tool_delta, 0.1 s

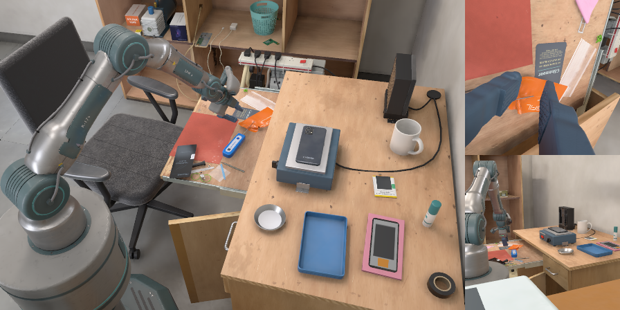R -38 1042 1234, 38 82 43, 49 -57 66, 29. Camera 1115, -4 72 69, 100 6 0

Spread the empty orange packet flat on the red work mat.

R479506512514493491500
